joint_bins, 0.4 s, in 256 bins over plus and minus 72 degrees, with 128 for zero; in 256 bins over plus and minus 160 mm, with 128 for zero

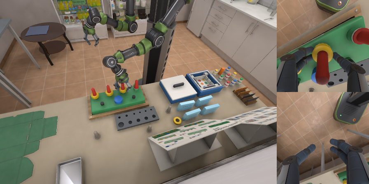R joints 20 -7 128 -29 -92 -141, 397 -391 212, 0 0 -100, -37 93 0, 37, tips 0 -28 146, 12 27 147, -12 26 147. L joints -24 34 53 -33 -111 -57, 597 48 96, 0 0 -100, -25 97 0, 47, tips 0 33 146, 12 -32 147, -12 -31 146. Torso joints 773. Base. Camera 1076 426 814, -56 -29 -78, -51 86 4

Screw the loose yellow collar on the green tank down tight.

128 128 128 128 128 128 76 128 128 128 128 128 128 128 128 128 125 117 147 116 150 85 59 128 114 124 128 138 126 128 137 126 128 128 128 128
